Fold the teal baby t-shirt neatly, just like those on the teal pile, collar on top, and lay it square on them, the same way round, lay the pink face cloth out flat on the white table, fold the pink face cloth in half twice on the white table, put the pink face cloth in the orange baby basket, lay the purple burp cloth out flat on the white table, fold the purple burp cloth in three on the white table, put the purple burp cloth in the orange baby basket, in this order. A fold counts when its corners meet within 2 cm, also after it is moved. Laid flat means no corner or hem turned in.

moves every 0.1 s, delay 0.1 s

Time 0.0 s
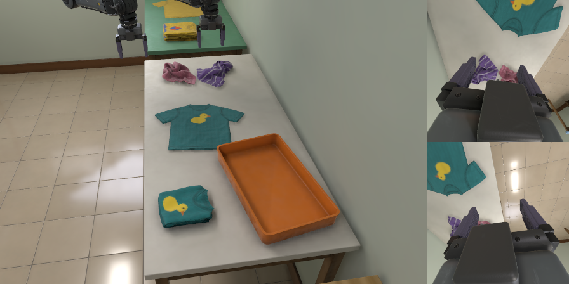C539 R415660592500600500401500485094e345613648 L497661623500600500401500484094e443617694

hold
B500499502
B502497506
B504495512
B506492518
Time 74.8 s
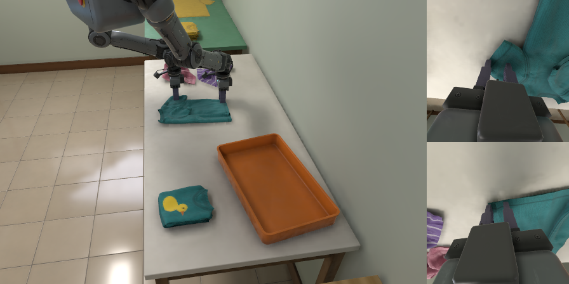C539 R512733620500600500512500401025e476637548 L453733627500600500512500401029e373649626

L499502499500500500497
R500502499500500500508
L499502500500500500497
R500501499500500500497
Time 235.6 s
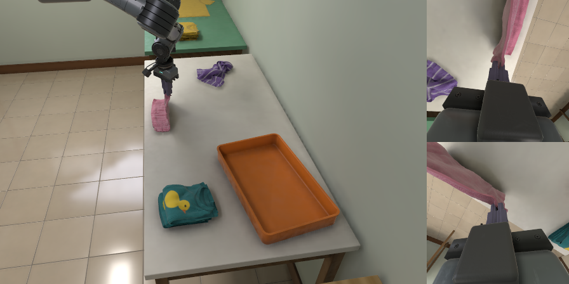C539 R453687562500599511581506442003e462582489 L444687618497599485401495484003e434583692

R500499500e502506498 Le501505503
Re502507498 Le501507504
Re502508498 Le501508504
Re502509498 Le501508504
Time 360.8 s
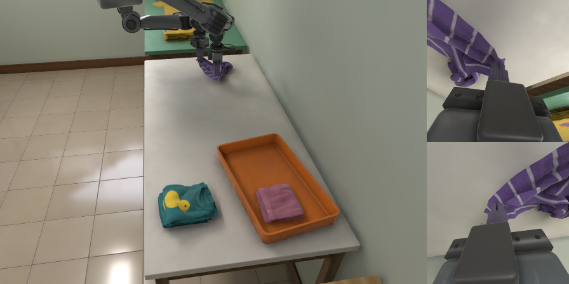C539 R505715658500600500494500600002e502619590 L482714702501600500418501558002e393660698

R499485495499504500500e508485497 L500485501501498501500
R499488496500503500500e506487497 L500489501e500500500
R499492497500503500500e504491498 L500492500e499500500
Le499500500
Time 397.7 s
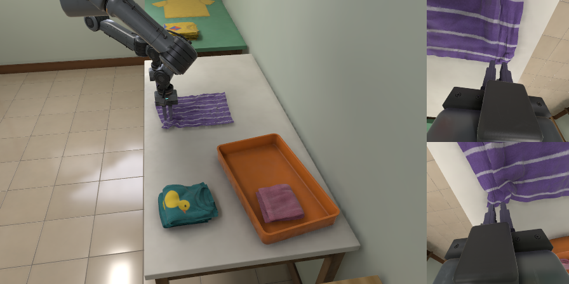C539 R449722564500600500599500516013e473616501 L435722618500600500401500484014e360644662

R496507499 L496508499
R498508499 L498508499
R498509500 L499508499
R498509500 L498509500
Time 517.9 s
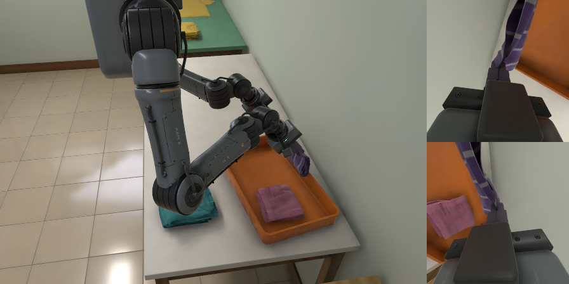C539 R573685465564574521570433523003e481645384 L557685514564574521430567476006e454650545

B486511499
B479517499
B472522499
B466527498
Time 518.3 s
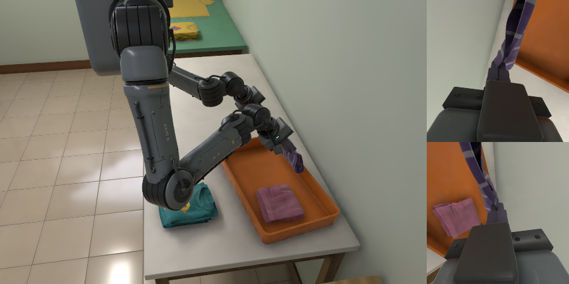C539 R565685469564574521570433523003e474645388 L549685518564574521430567477006e448650548

B461531498
B457534498
B453537498
B450540498
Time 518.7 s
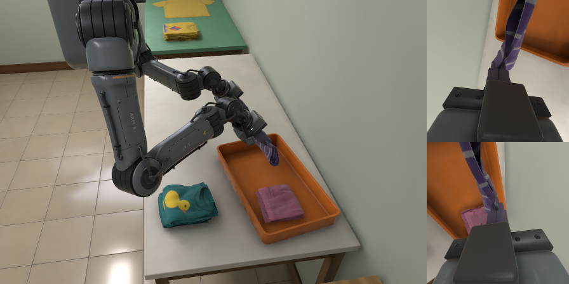C539 R545685479564574521571433523003e455645398 L529685529564574521429567477006e429650558

B448542497
B448542497
B448542498
B448542498
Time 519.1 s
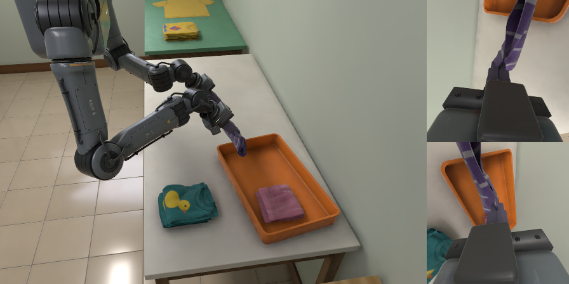C539 R519685493564574520571433522003e428645411 L503685542564574520429567478006e404650572

B449540497
B452538497
B456535498
B460532499
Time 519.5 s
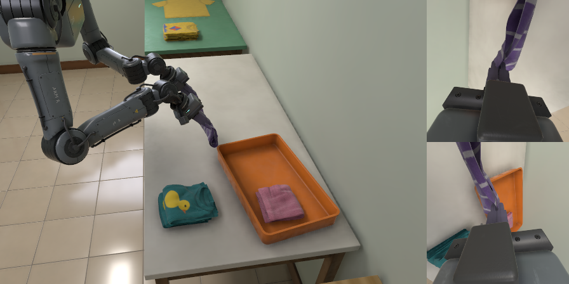C539 R493685506564574520571433521003e403645425 L478685555564574520429567478006e379650586

B465528499
B471523498
B477518498
B483513499
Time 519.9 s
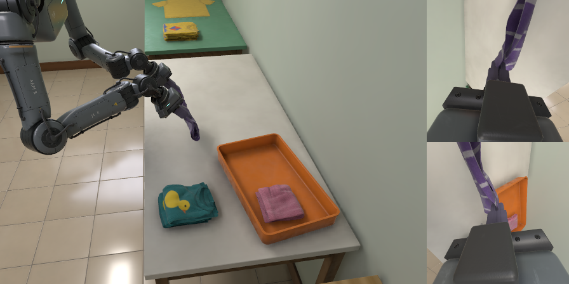C539 R477685514564574519571433521003e384645435 L462685564564574519429567479006e362650596

B490508500
hold
hold
hold
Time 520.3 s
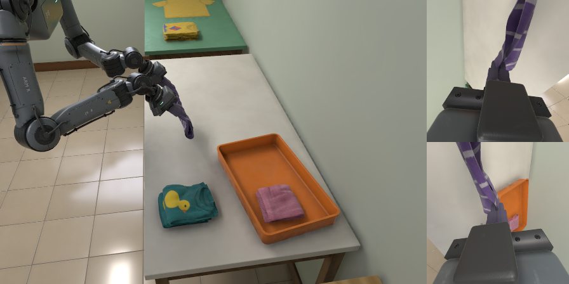C539 R473685517564574519571433521003e379645438 L458685566564574519429567479006e356650600

hold
hold
hold
hold
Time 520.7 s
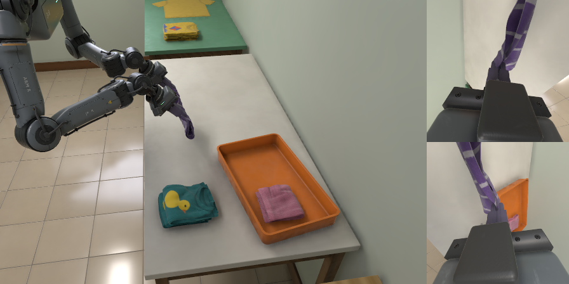C539 R473685516564574519571433521003e379645438 L459685566564574519429567479006e357650599

hold
R497502501500501500500 L499502501500501500500
R494504501 L498504502
R491506502500502500500 L497506503500502500500
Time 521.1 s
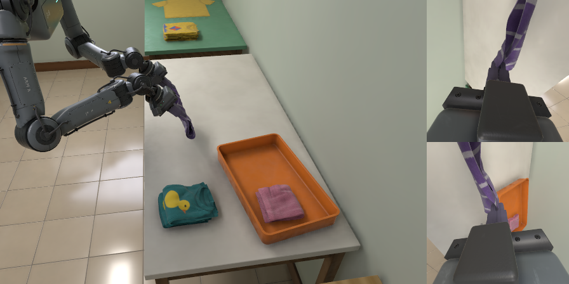C539 R473686517565574519571433520003e379645438 L458686566564574519429567479006e356650600

R490507502500503500500 L497507503500503500500
R488509502500504500500 L496509505500504500500
R487512502500504500500 L495511505500504500500
R486515502499505501500 L495514504500505500500
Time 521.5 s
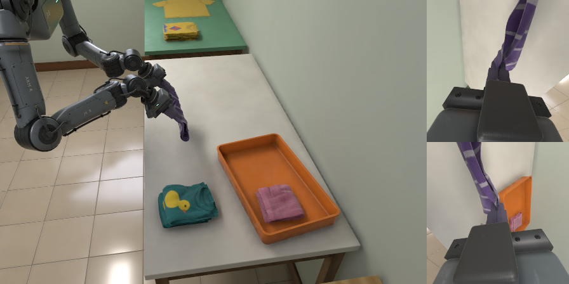C539 R468689517566574516572432517003e379645437 L457689568565574516428567483006e352650604

R487516502499505501500 L495516503500506500500
R491517501500504500500 L496518503500505500500
R495519500500503500500 L497519500499503500500
R497520499500502500500 L498519499
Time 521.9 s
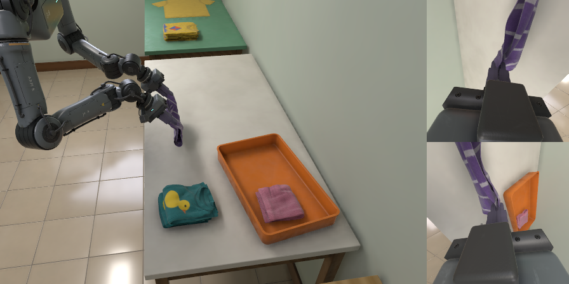C539 R463697518566574511573433513003e379646440 L455697569566574511427567488006e346649608

R498519500 L498519500500501500500
R498518500 L498518500
R498516500 L499516500
R499513499 L499513499
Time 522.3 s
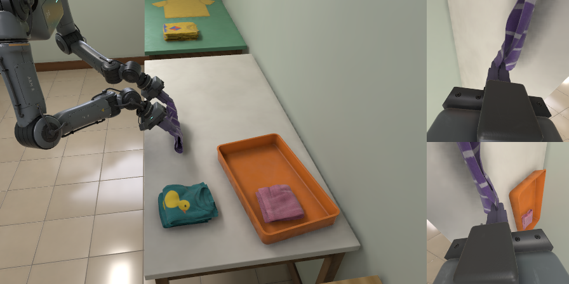C539 R462705518566574511573433512003e377647442 L454705569566574510427567488006e344649608

R500511500 L499511500
R500509500 L500508500
R500507500 L500506500
L500503499
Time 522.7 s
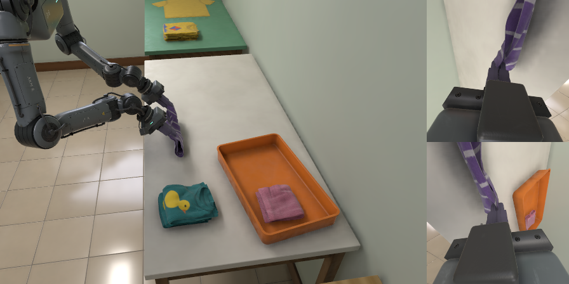C539 R462710518566574511573433512003e377647443 L454710569566574510427567488006e344649607

L500502500
R500500500
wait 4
R499501500 L499500500
R498501500500500499500 L498501499500500499500
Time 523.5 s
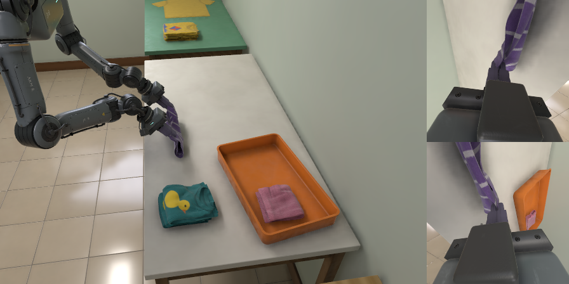C539 R462710518566574511573433512003e377647443 L454710569566574510427567488006e344649606

R497502499500500498500 L497502499501500498500
R496502499500500498500 L496502499501500498500
R495503499501500498500 L495503499500500497500
R494504499501500497500 L494504500500500497500
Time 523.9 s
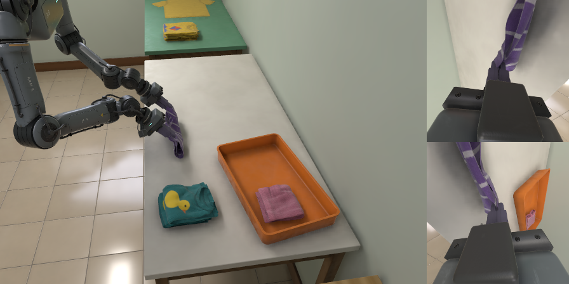C539 R461711517568573511572431512003e376647443 L453711568568573511428569489006e343649606

R492506499501500496500 L491506499501500496500
R490507499501500495500 L490507498501500495500
R488509498501501493500 L488509498501500493500
R486511498501501492500 L486511498501500492500
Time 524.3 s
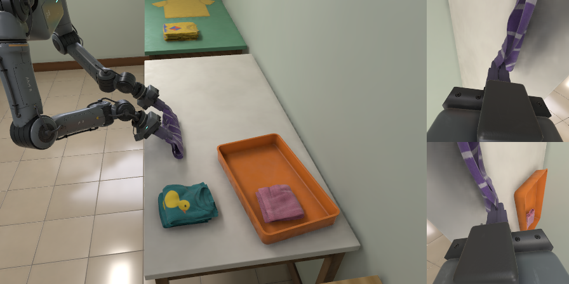C539 R458713517572568512567427511003e373647442 L449713568572568511433573489006e340649607

R484513498501500491500 L484513498502500491500
R484514497501500490500 L485513497502500490500
R484514497502500490500 L484514497502500490500
R484514498502500490500 L484515498501500490500
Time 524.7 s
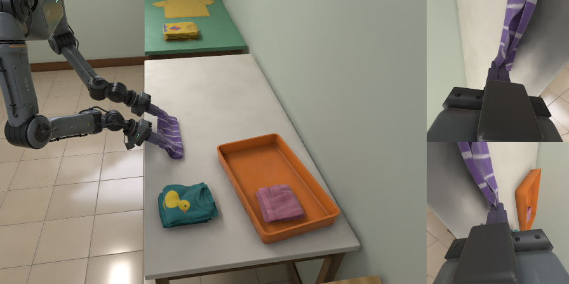C539 R451719516581558513557418509003e368648444 L443719567581558513443582491006e336649605

R486513498501500490500 L486513498501500490500
R488511498501500491500 L488511499502500491500
R490509499501500493500 L490509498501500493500
R492507499501500495500 L492507498501500495500
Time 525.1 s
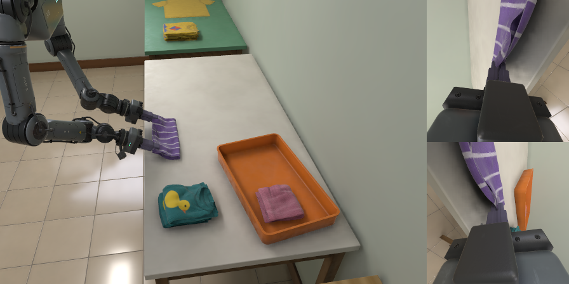C539 R445725515588545514544411507003e364649449 L437725566588545514456590493006e334649600

R494506499501500496500 L494505498501500496500
R495505499501500496500 L495504499501500496500
R496503500500500496500 L496504499500500497500
R497502499500500497500 L497503500500500497500
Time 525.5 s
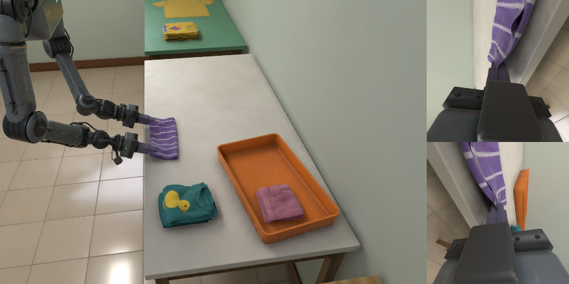C539 R442727515591538515538407506003e362650454 L433727565591538514463593495006e334649596

R498502499500500498500 L498502501
R498502500501500498500 L499501500500499498500
R499501500 L499501500
hold
